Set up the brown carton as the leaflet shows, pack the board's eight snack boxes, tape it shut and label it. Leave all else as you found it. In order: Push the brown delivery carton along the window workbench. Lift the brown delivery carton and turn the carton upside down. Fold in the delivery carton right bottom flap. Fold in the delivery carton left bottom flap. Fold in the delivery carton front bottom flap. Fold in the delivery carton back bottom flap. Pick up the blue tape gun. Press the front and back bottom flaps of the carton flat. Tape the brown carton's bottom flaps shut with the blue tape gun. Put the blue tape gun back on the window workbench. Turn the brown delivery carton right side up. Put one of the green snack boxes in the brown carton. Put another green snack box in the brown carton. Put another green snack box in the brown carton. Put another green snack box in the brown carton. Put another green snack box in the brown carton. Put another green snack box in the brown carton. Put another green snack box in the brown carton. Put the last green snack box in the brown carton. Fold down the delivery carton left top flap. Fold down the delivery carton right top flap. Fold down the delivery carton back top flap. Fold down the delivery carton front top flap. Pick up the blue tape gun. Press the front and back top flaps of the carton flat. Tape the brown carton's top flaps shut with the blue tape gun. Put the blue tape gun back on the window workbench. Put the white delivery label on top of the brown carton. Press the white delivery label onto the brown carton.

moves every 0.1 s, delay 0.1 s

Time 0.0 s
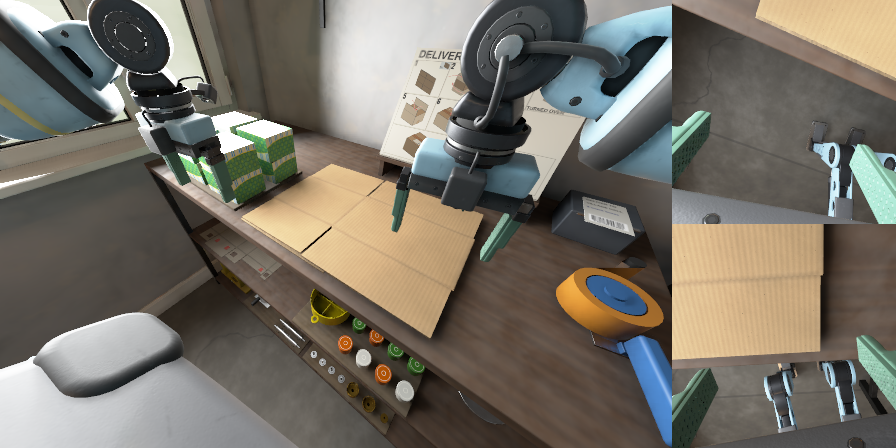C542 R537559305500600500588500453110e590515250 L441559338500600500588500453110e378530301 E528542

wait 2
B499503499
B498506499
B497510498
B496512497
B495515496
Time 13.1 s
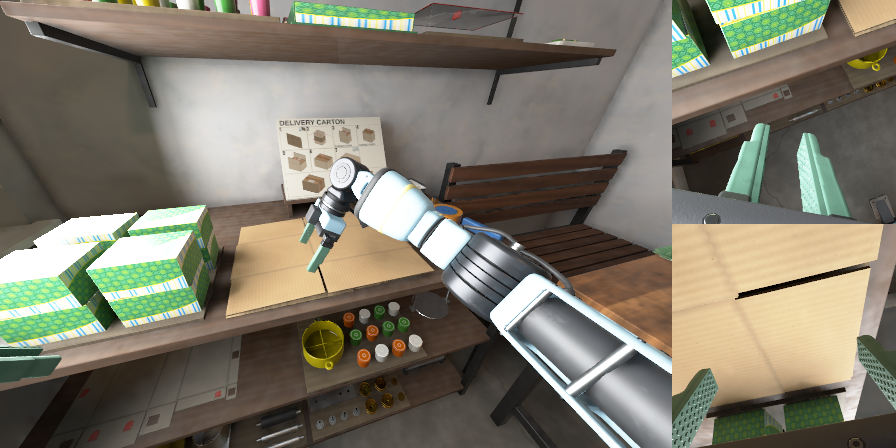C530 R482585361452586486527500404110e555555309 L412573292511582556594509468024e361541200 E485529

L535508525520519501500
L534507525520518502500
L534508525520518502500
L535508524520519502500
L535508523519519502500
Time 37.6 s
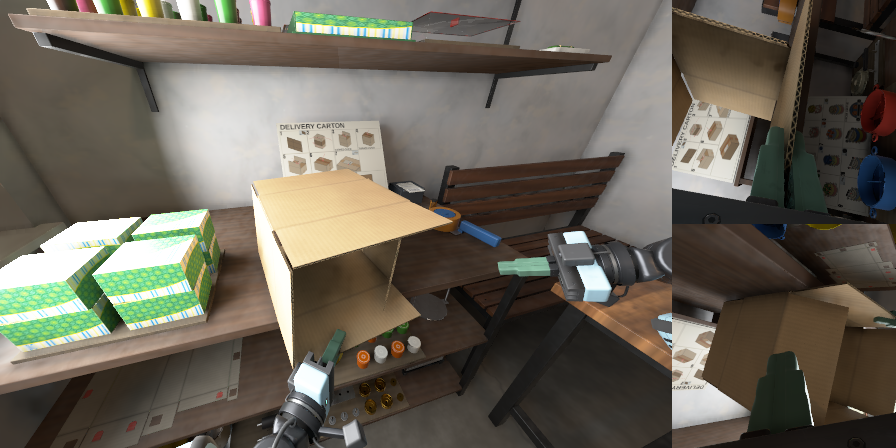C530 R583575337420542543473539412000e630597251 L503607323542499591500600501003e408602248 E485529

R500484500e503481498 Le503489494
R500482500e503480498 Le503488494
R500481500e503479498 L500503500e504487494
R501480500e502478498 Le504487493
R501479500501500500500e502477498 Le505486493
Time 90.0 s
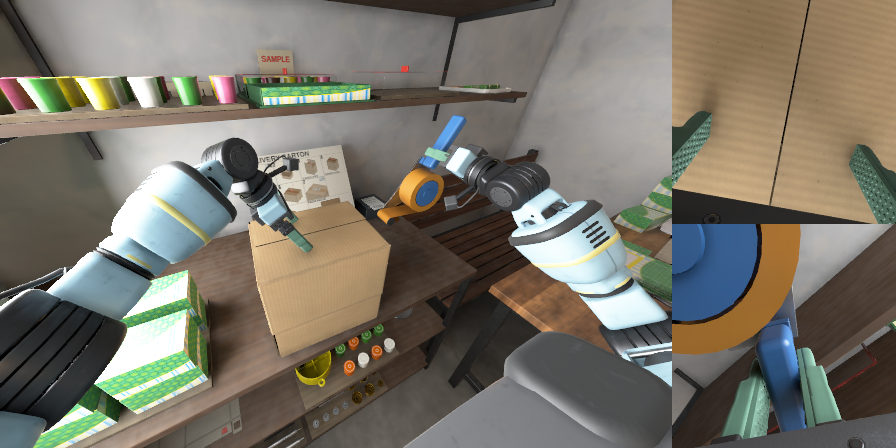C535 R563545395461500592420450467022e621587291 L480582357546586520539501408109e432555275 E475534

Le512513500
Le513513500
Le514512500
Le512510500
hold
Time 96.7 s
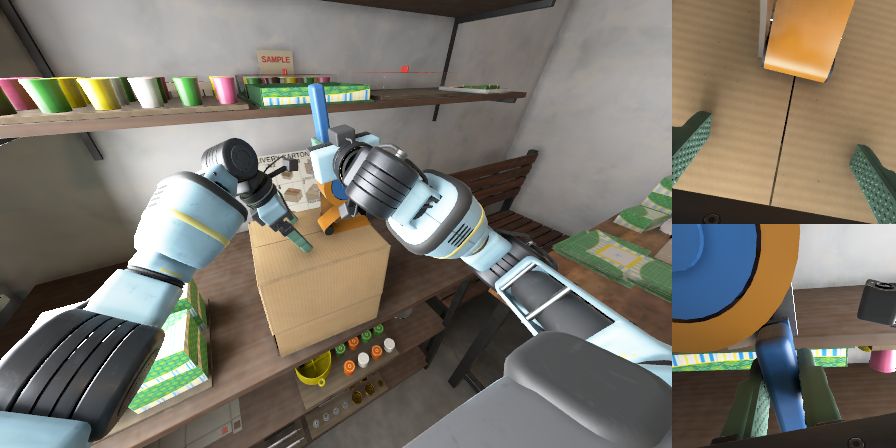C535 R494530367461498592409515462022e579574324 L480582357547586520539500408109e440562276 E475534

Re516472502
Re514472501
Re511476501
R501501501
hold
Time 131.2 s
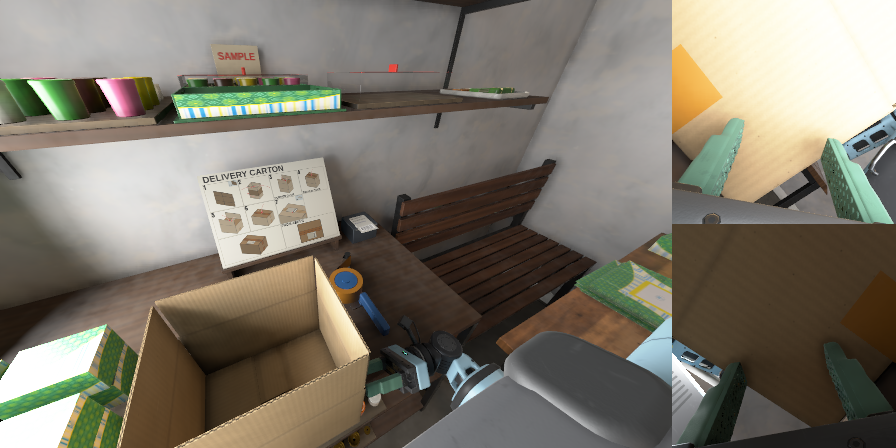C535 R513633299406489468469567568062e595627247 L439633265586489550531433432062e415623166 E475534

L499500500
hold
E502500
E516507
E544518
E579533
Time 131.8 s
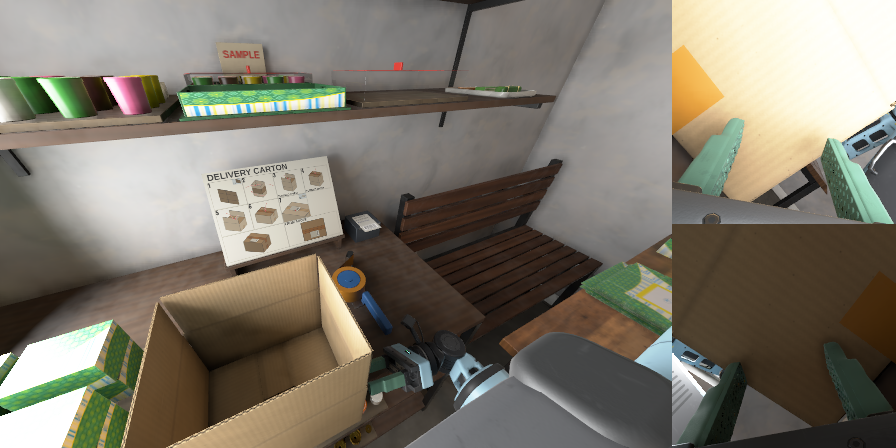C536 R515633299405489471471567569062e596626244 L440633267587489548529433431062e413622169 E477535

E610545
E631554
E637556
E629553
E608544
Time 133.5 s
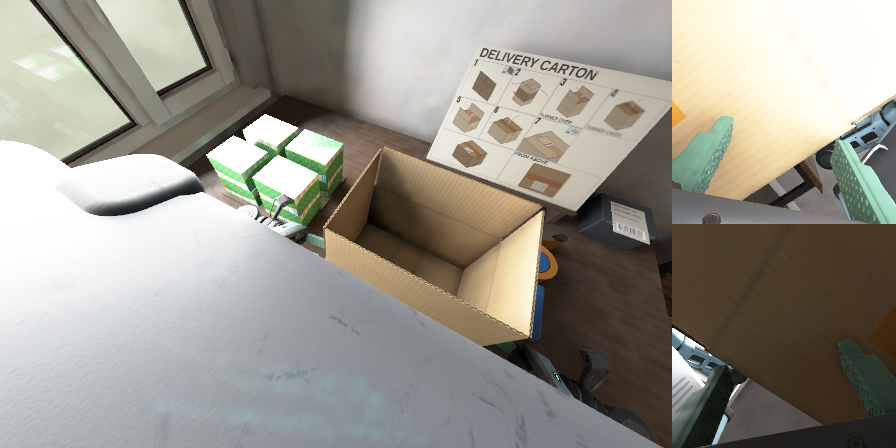C558 R568615260421492561541567561090e571617161 L495614303590493456463434435084e398612268 E531557

R517481507486514487500 L490460503518509515500
R519490509485515485500 L489465505521510518500
R520493509484515484500 L489467506522511519500
R520493509483515484500 L488468508522511519500
R521493509484516484500 L487474514523511519500
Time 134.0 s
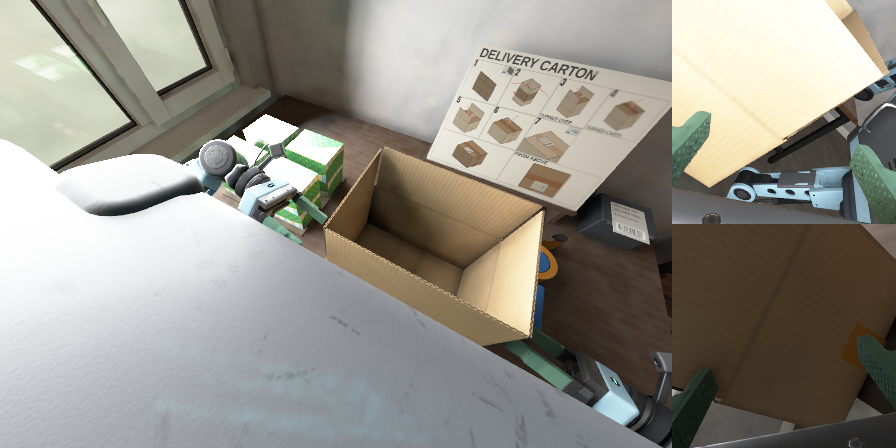C558 R577607264442530576571565528110e582608152 L489593305576537446467450420110e386594290 E531557

R521493508484516484500 L485482522523511519500
R521493508484515485500 L483493532522511519500
R523493509483516485500 L482501541522511519500
R527494511483516484500 L481507546522511519500
R530494512484516484500e533490542 L481508549523511519500e520483525
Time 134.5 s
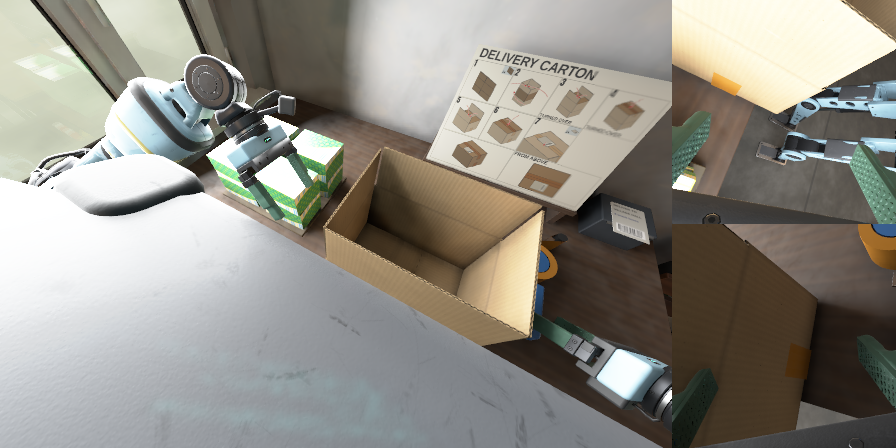C558 R589603268478566572589544487110e600598156 L481588321544580459463475411110e390575314 E531557

R527492510484516484500e528492548 L481508550523511519500e515476523
R522490506483516484500 L480508551523511519500e511471519
R517488500483516484500e522487553 L480507551523511519500e509472516
R513488496485514486500e521482547 L482506548521510518500e508476512
R508491496490509491500e514485528 L489504530514506511500e505486507
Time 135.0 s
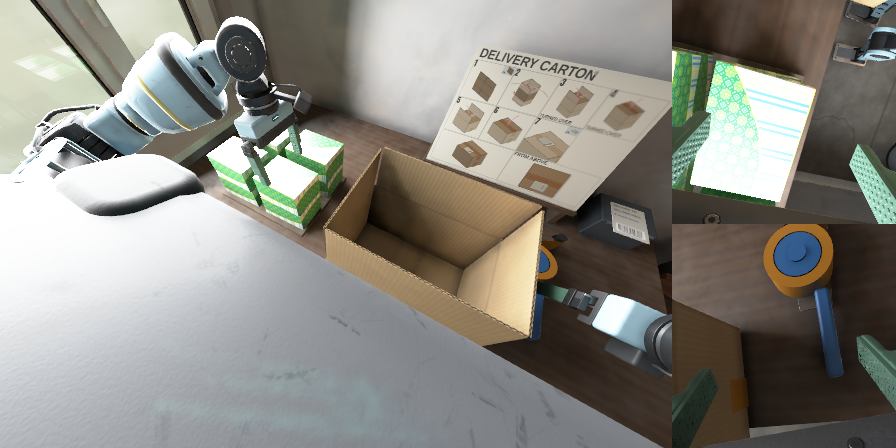C558 R601598271519585549588508452110e615592181 L470592348507599492450496414110e398563325 E531557

L496501510
hold
hold
hold
hold
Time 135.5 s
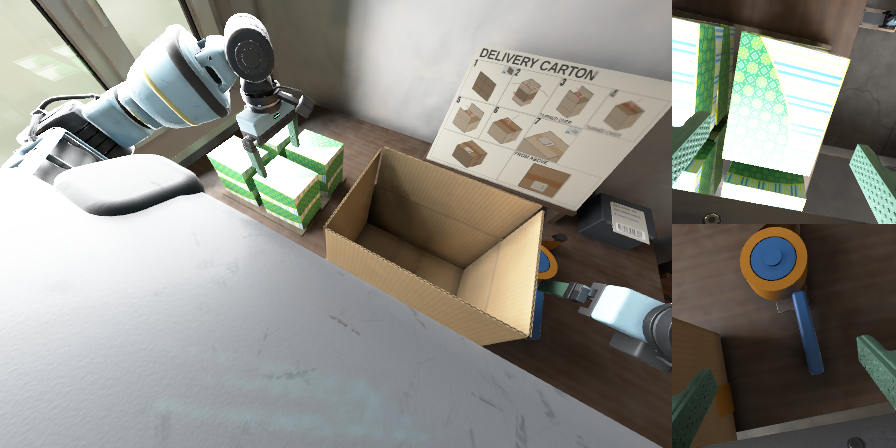C558 R602597271526587542585500447110e619588189 L468592353500600500447500415110e399559326 E531557

L501501500
L501501500
hold
hold
L500513502500501500500
L500525503
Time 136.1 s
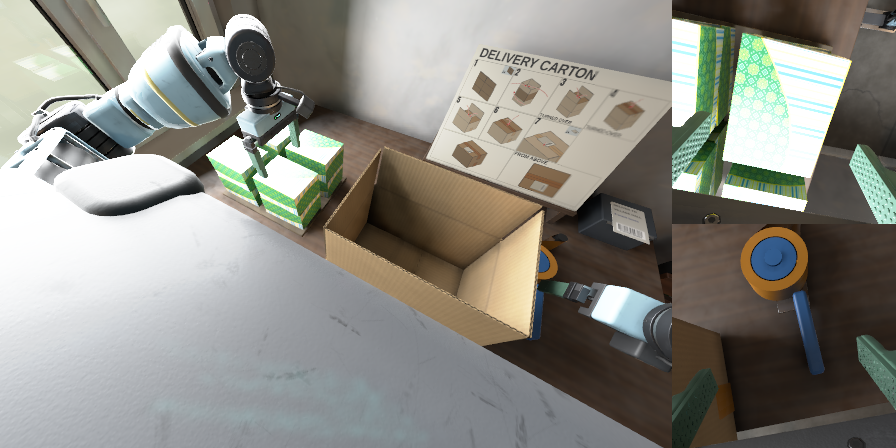C558 R602597271526587543585500448110e619588188 L468593353501600500447500415110e399559326 E531557

L499529503500501500500
L499526502
L500524501
L500520500
L500512500
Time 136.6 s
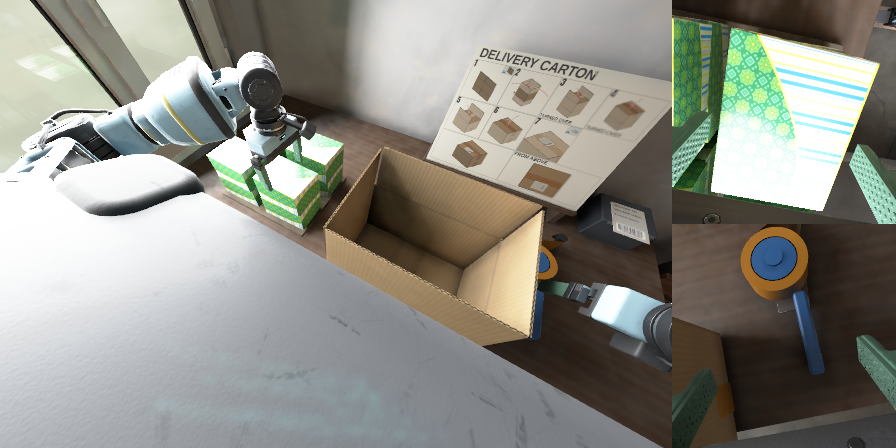C558 R602597271526587543585500448110e619588188 L468606354500600500446500416110e398563325 E531557

hold
hold
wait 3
L500499500
hold
hold
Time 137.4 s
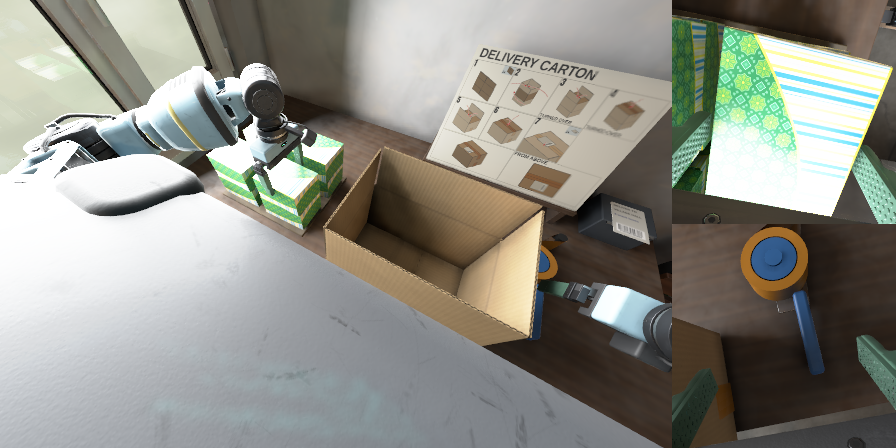C558 R602597271526587543585500448110e619588188 L468609354501600500446500416110e398564324 E531557

hold
L500500500500500500493
hold
L500500500500500500493
L500500500500500500493
hold
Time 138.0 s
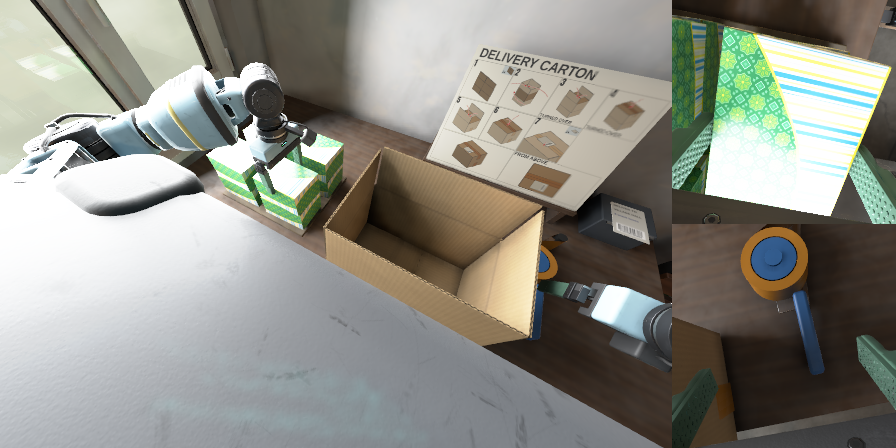C558 R602597271526587543585500448110e619588188 L468609354501600500446500416101e398564324 E531557

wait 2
L500500500500500500493
L500492500500500500504
L500478500
L500475500
L500485500
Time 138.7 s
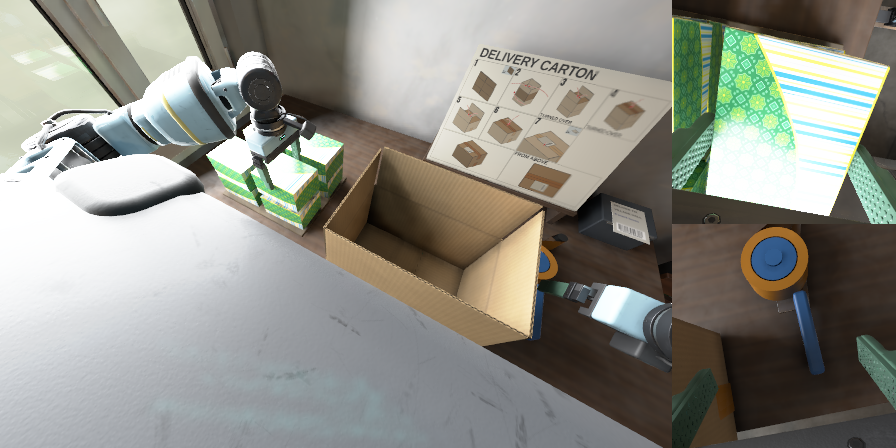C558 R602597271526587543585500448110e619588188 L468603354501600500446500416100e398563325 E531557

hold
hold
hold
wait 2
L507476495
L515454491501500500500e513481513
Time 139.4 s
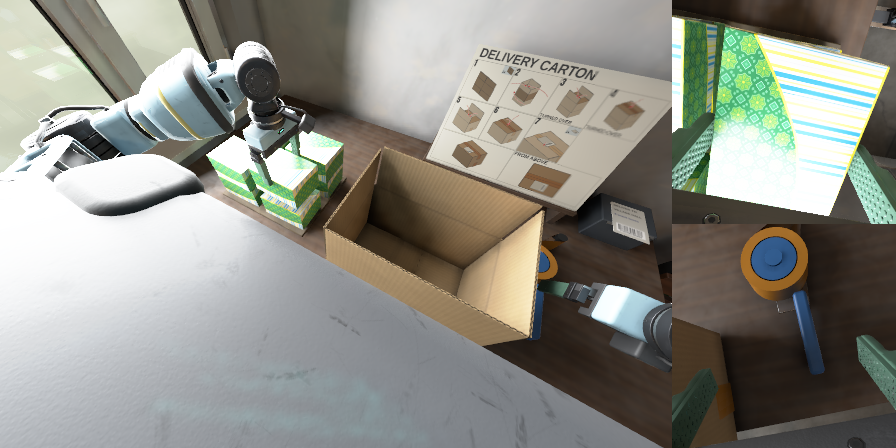C558 R602597271526587543585500448110e619588188 L468601354500600500446500416100e398562325 E531557

L522445488503500499500e516469516
L526449485503500499500e519467516
L529453483503500498500e520466514
L531455482503500497500e523465513
L531455481503500497500e522461510
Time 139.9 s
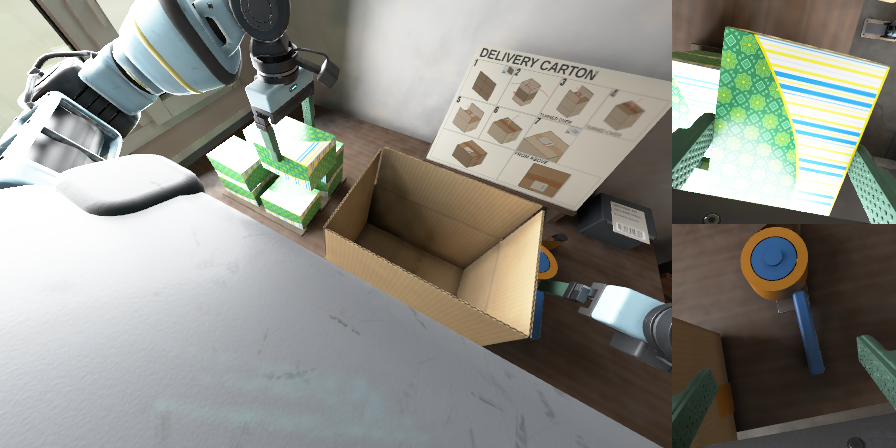C558 R602597271526587543585500448110e619588188 L481574347503600505446505416100e408548333 E531557

L532458481503500498500e525459508
L535460480504499498500e527456505
L538468477503499498500e530456502
L542477473503500498500e536466502
L545487471502500498500e543479503
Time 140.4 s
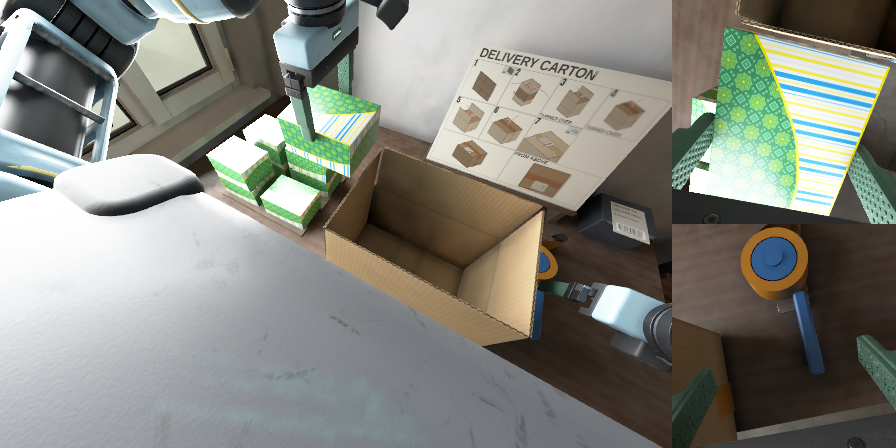C558 R602597271526587543585500448110e619588188 L500554335506599511447512416100e422526336 E531557

L547495470502500499500e549485502
L547497469502500499500
L547499468
L547498469501500498500
L547499469502500498500
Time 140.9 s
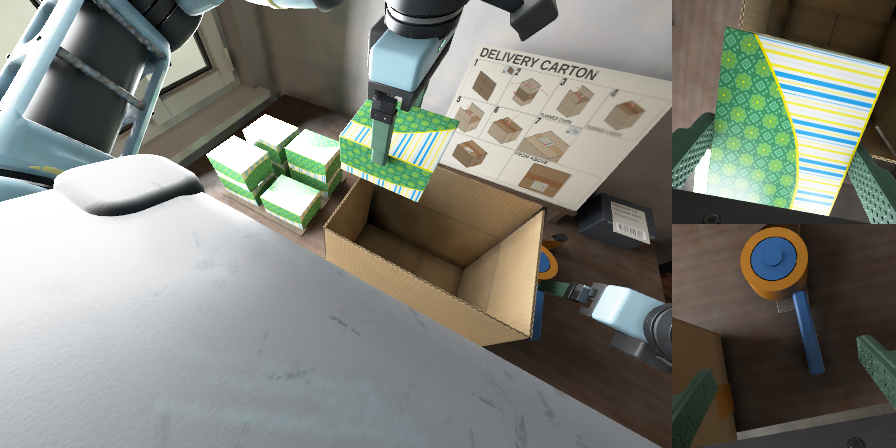C558 R602596270526587542585500447110e619588188 L525552318508599514448516416100e448517336 E531557

L547499469e549488485
L547499469502500499500
L546501470502500498500
L544511472
L539523478501500499500
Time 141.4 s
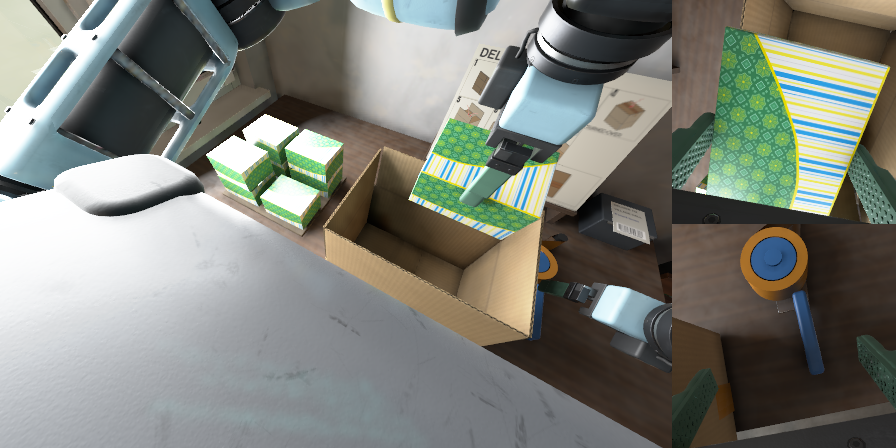C558 R602596270526587542585500447110e619588189 L550552302510598517448520417100e475512327 E531557

L527537488e525515491
L515548497e512521500
L508553503500500499500e506527505
L506554504e504534507
L504550502e504534505
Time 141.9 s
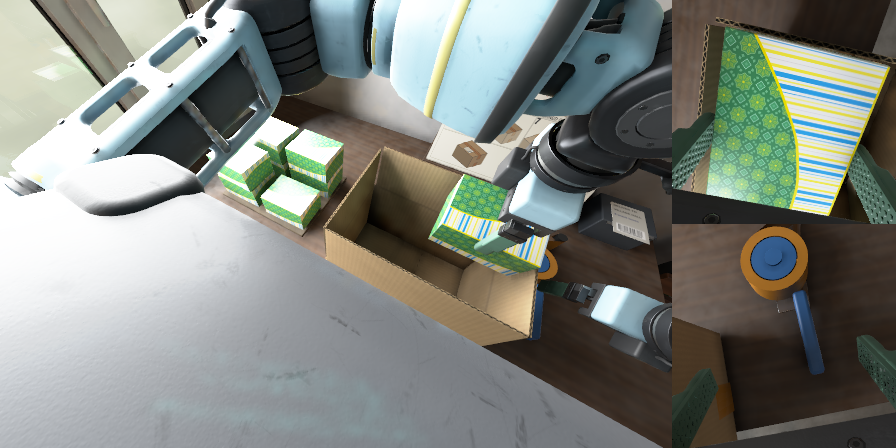C558 R602597270526587542585500448110e619588188 L562576298511598518449521417100e488522323 E531557

L502547501e502529504
L500545500e502525502
L500546500e501525502
L500545500e502524500
L500545500e502524499
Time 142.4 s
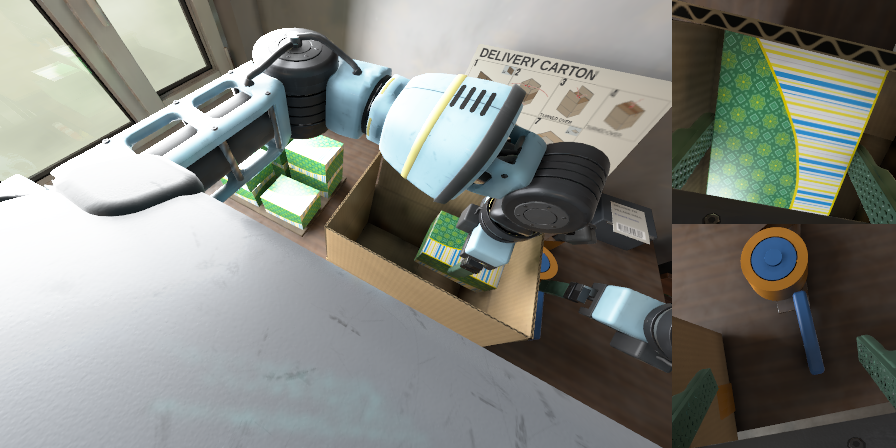C558 R602596270526587542585500448110e619588188 L563602298511598518449521417100e489538325 E531557

L500543500e502524498
L500541500e501523498
L500534500e501519497
L500524500e501513498
L499512500e500506499
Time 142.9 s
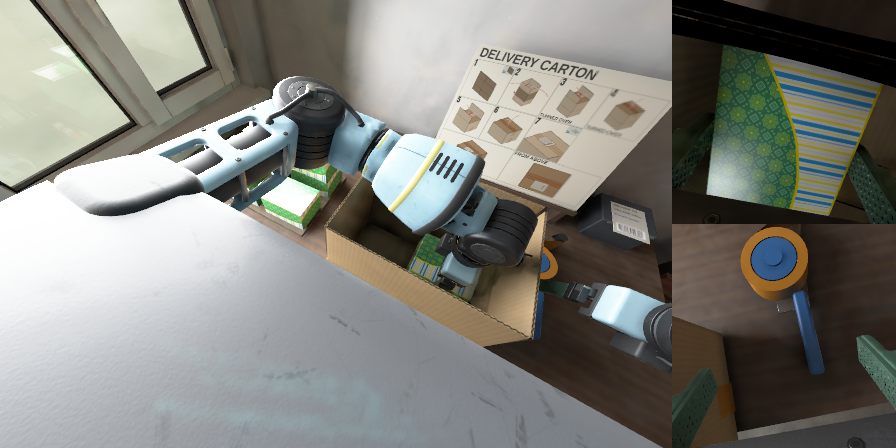C558 R602596271526587543585500448110e619588188 L563623298511598518449521417100e491550324 E531557

hold
L500498500
hold
hold
hold
L500500500500500500510
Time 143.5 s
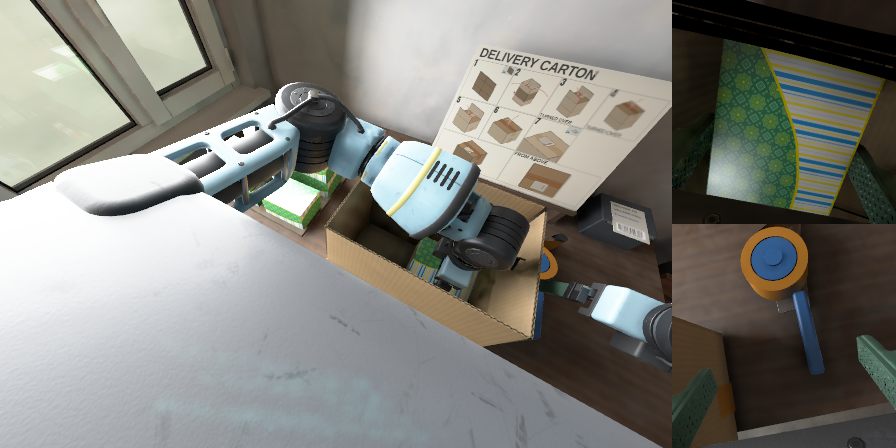C558 R602597271526587543585500448110e619588188 L562625298511598518449521417100e491552323 E531557

hold
hold
L500500500
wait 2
L499491499
L497475496
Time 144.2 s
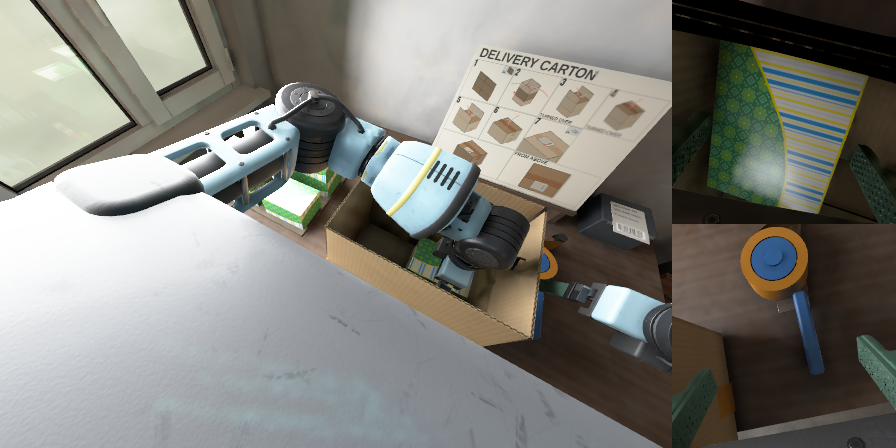C558 R602597271526587543585500448110e619588188 L563625298511598518449521417110e491552323 E531557

L495459495499500500500
L493451496498500501500
L492447498497500502500e494470505
L491446498496501503500e493469504
L492446498496501503500e492470503
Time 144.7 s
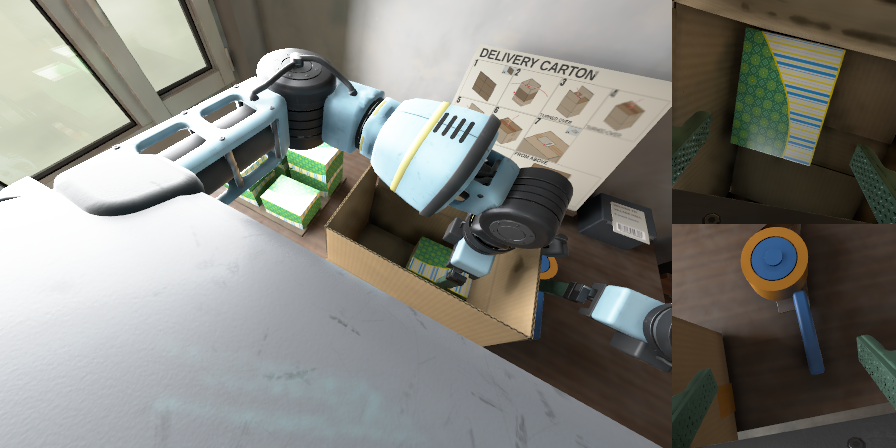C558 R602597270526587543585500448110e619588188 L560604296510598515448518416110e488541326 E531557

L492446498497500503500
L490447500497500503500
L486448503497500502500
L477458510497500502500
L466473520497501502500
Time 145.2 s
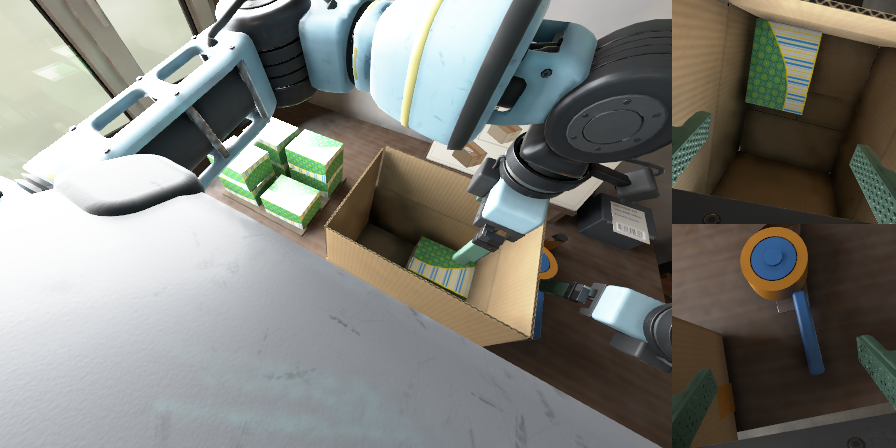C558 R602597271526587543585500448110e619588188 L554575296506599509447511416110e483526327 E531557

L459486528497501502500e457496518
L455495531497500502500e452500518
L455499532
L455501532498500502500
L455500531
